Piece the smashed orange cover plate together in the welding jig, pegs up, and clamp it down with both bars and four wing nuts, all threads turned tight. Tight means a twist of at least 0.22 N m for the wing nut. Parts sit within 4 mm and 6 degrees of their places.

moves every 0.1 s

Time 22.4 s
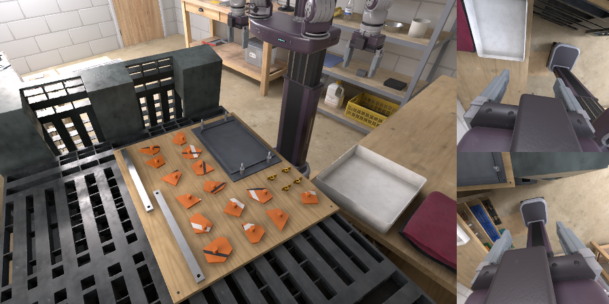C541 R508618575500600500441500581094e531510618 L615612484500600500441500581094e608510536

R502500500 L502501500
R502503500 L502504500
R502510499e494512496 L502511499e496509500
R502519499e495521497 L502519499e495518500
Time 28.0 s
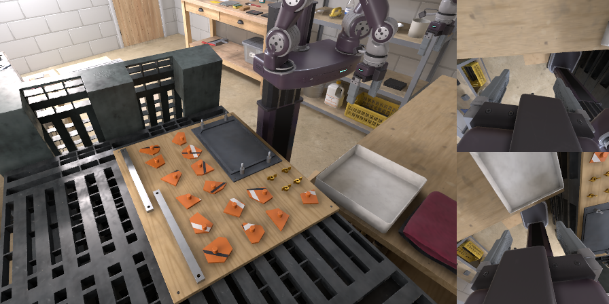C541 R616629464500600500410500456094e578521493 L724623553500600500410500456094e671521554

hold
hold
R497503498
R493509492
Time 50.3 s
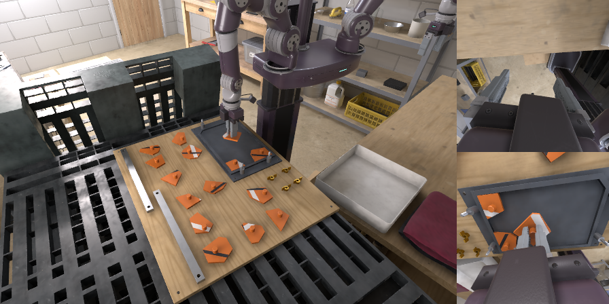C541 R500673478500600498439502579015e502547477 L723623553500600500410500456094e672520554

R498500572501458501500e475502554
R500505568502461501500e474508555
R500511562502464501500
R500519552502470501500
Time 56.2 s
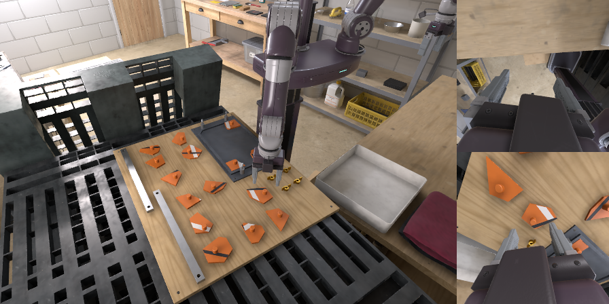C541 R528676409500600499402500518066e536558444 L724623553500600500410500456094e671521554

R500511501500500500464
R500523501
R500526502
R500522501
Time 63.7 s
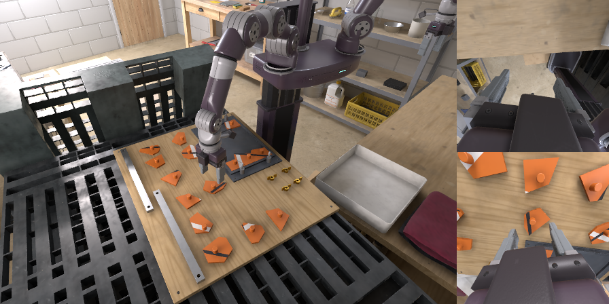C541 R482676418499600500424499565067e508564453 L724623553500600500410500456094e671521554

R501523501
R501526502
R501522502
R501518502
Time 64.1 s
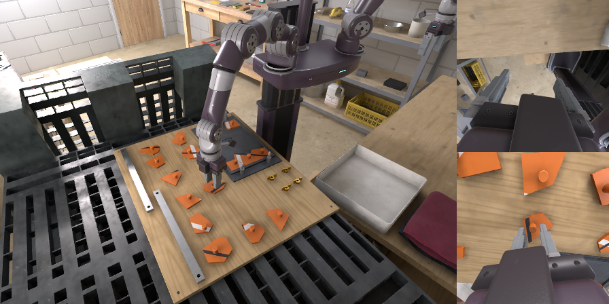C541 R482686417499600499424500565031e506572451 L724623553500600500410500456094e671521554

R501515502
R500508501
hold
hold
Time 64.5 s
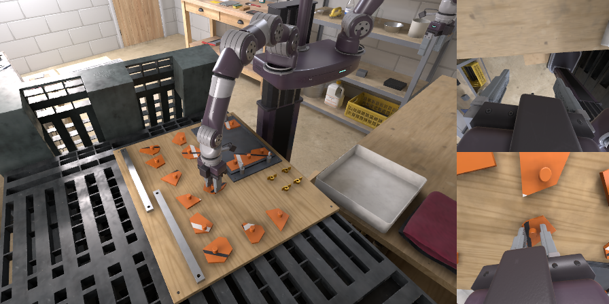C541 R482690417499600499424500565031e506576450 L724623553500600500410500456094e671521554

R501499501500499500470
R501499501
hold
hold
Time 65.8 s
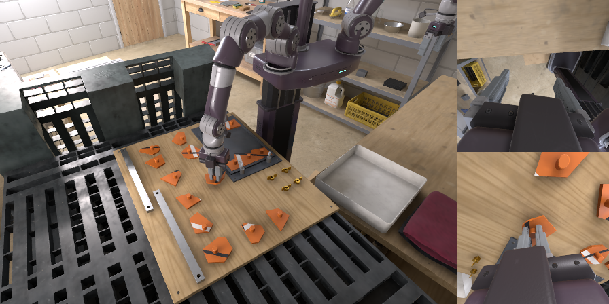C541 R484685426500600498403500525015e506568454 L724623553500600500410500456094e671521554

R510499536501450500500
R511499539500447501500
R511499540500445501500e494488509 Le500500499
R511499540501444501500
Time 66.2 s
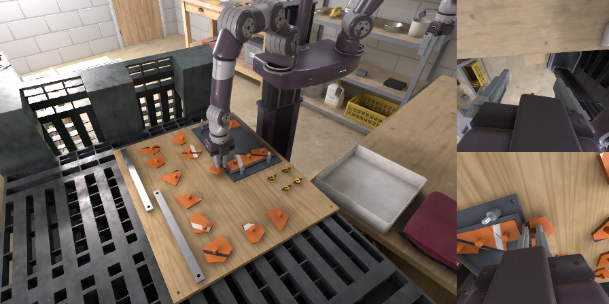C541 R489685442500600499414499449015e504563458 L724623553500600500410500456094e671521554

R510499539501445501500
R510499537501448500500
R510499534501453500500
R508500528501460500500
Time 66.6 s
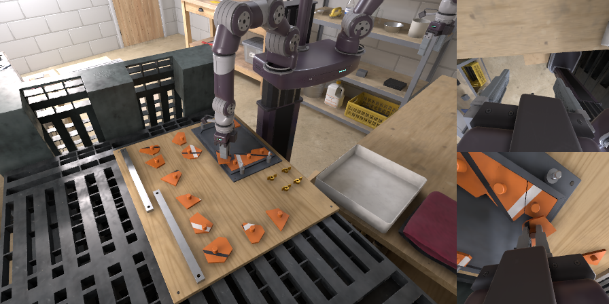C541 R493685456499600500470499405015e502560464 L724623553500600500410500456094e671521554

R506500522500469500500e492499504 Le499500498
R504499515500479500500e493499502
R502499509500488500500e496500500
R501499504500494500500e498500499 Le501499499
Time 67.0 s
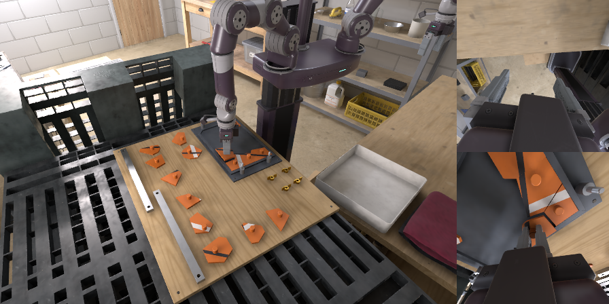C541 R495685461500600500497500400015e500559465 L723623553500600500410500456094e671520554

hold
hold
hold
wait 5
R501500502
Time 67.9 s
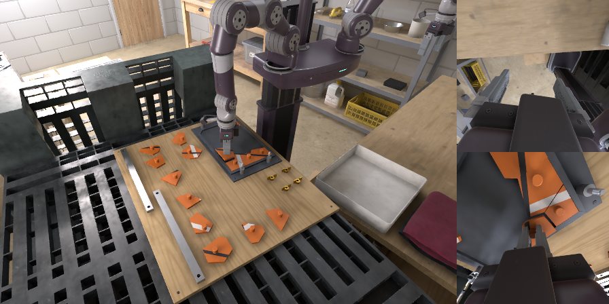C541 R495685461500600500498500400015e499559465 L724623553500600500410500456094e672520554

R501502502
R501505502
R500506501
R500504499
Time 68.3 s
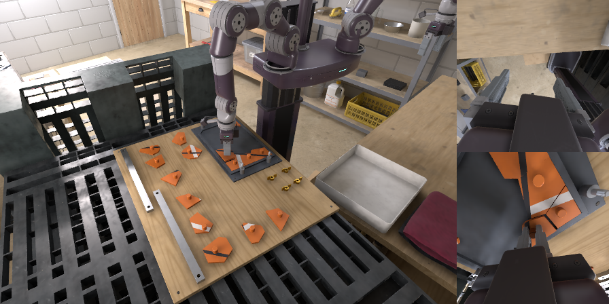C541 R495687462500600500498500400015e499561465 L724623553500600500410500456094e671520554

R500502498
R500501498
hold
hold
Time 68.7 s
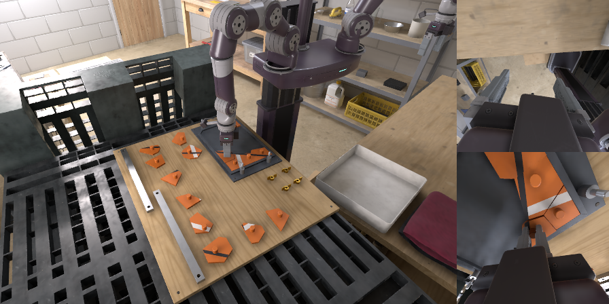C541 R495688461500600500498500400015e499562464 L724623553500600500410500456094e671520554

hold
hold
R500500501500500500510
R500500501500500500508
hold
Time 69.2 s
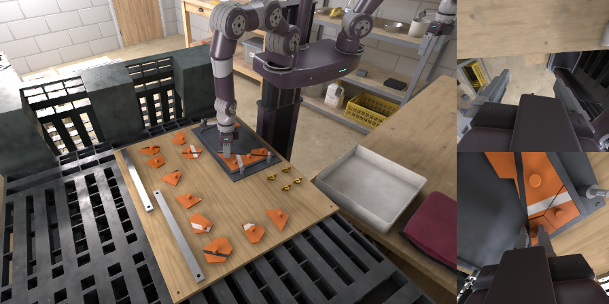C541 R495689460500600500498500400023e499562464 L724623553500600500410500456094e671520554

hold
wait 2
R500490501
R499481501
R496474501
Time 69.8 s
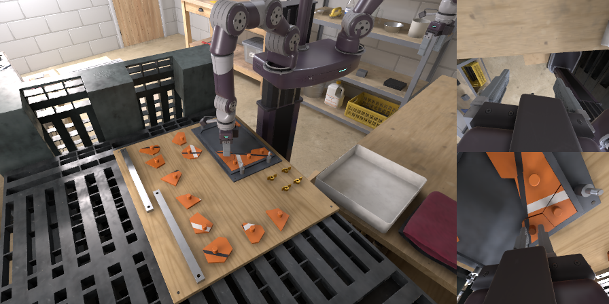C541 R495685460500600500498500400023e500558465 L724623553500600500410500456094e671520554

R490472500500501500500e508476514 Le499501499
R480478499e502485516
R470488498500502500500
R457495496500503500500
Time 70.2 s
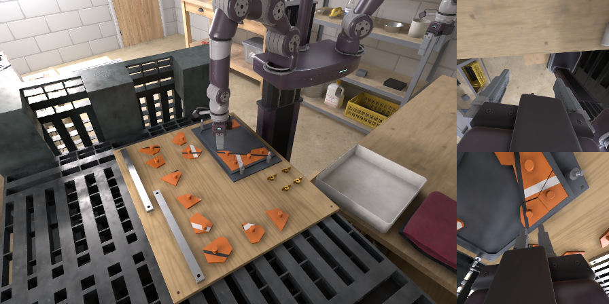C541 R487676460500600500496500400023e500552471 L724623553500600500410500456094e671521554

R447499495500503500540
R440499495499504500540
R436499495499504501540
R433499494500504501500
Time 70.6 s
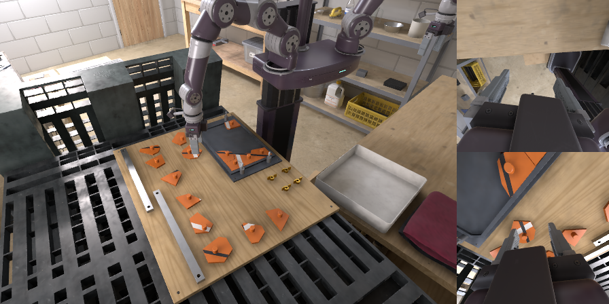C541 R462676458500600499491499400067e491557475 L724623553500600500410500456094e671521554

R434500493500504501500
R437500494500504501500
R443500495500504501500
R453499496499503501500
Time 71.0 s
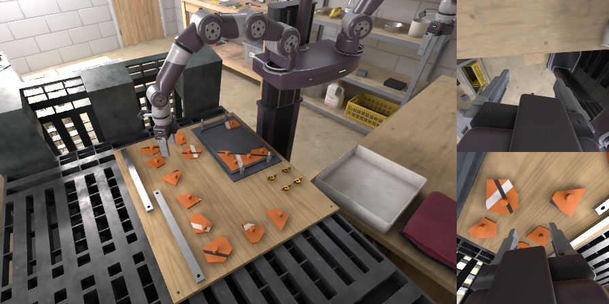C541 R435676455501600500485500401066e481571478 L724623553500600500410500456094e671521554

R464499497499503502500
R475500498
R485500499
R494500500
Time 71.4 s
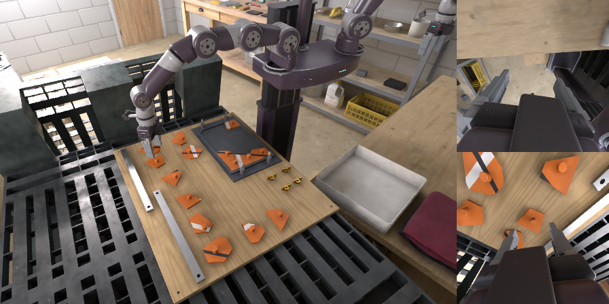C541 R424676454500600500482500402066e478582479 L724623553500600500410500456094e671521554

hold
hold
hold
R500499501
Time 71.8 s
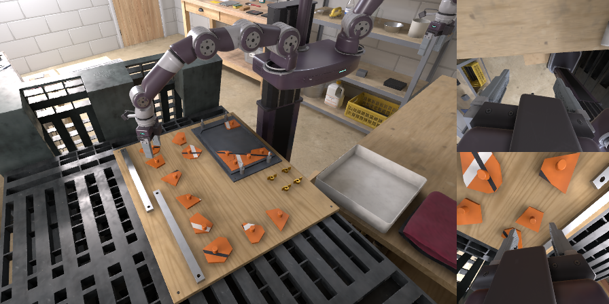C541 R423676454499600500482499402066e478582479 L724623553500600500410500456094e671521554

hold
hold
hold
R502511502500500500464
R503523502501501500500
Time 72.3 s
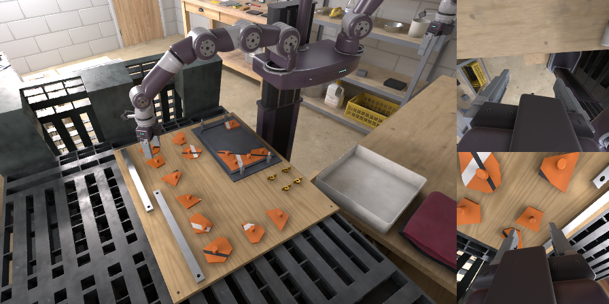C541 R423677454499600500482499402065e478584479 L724623553500600500410500456094e671521554

R503526501
R502522501
R501518501500500500500
R501515502
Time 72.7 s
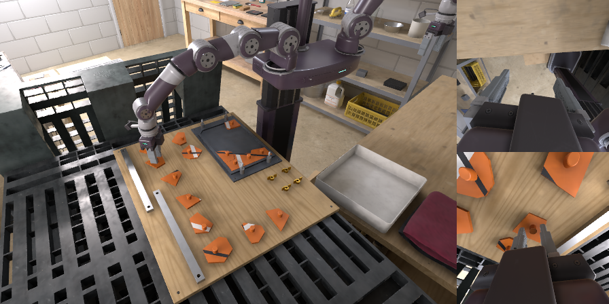C541 R423688454500600501481501402030e477593478 L724623553500600500410500456094e671521554

R501508502
hold
hold
R501499501500500500470
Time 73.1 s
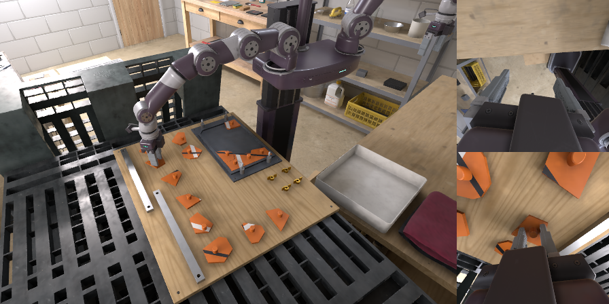C541 R424690454500600501481501402030e477596478 L724623553500600500410500456094e671521554

hold
hold
hold
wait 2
R502491502
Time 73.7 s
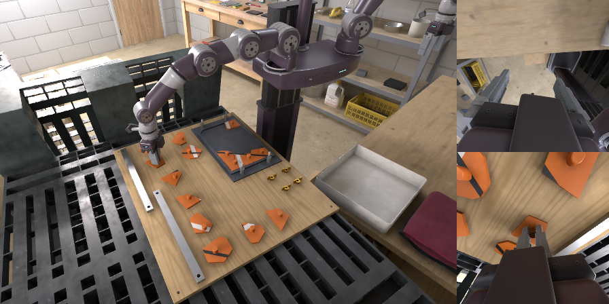C541 R423690454500600501481501402015e477596478 L724623553500600500410500456094e671521554

R505483503500502500500
R512477504500506500500
R522477507500511500500
R534483510500517500500
